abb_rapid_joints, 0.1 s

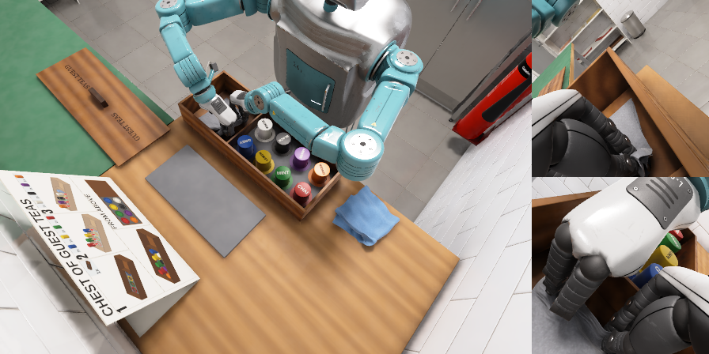R joints 92 40 -76 109 98 -67 -28, 468 -78 35, -1 -5 -100, -5 100 -5, 0, tips 15 39 125, 22 50 126, 5 48 124. L joints 107 19 -97 116 80 -44 14, 395 -80 37, 1 -5 -100, -5 100 -5, 0, tips 14 -39 125, 21 -51 126, 3 -49 126. Torso joints 174. Base. Camera 810 374 844, -34 -27 -90, -68 73 3
T_ROB_R: MoveAbsJ [91.6,40.4,-76.2,108.9,98.0,-67.5,-28.1], vmax, fine, tool0;
T_ROB_R: g_MoveTo 0.0;
T_ROB_R: Set_thumb [15.1,39.1,124.9];
T_ROB_R: Set_index [21.5,49.8,125.5];
T_ROB_R: Set_middle [4.5,47.9,124.4];
T_ROB_L: MoveAbsJ [107.4,19.2,-97.4,115.8,80.4,-43.7,13.6], vmax, fine, tool0;
T_ROB_L: g_MoveTo 0.0;
T_ROB_L: Set_thumb [13.8,-39.0,124.9];
T_ROB_L: Set_index [21.1,-51.0,125.7];
T_ROB_L: Set_middle [3.0,-49.4,125.8];
Set_torso [173.9];
Set_base [0.0,0.0,0.0];

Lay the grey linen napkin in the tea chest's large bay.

T_ROB_R: MoveAbsJ [91.4,40.1,-76.4,108.8,97.5,-67.2,-27.9], vmax, fine, tool0;
T_ROB_R: g_MoveTo 0.3;
T_ROB_R: Set_thumb [21.0,80.3,101.6];
T_ROB_R: Set_index [17.7,21.6,109.5];
T_ROB_R: Set_middle [5.2,36.9,118.4];
T_ROB_L: MoveAbsJ [107.2,19.7,-97.7,116.1,80.2,-43.6,13.4], vmax, fine, tool0;
T_ROB_L: Set_thumb [20.4,-80.0,101.9];
T_ROB_L: Set_index [18.1,-24.7,111.5];
T_ROB_L: Set_middle [5.7,-34.4,116.8];
Set_base [0.1,0.1,0.0];
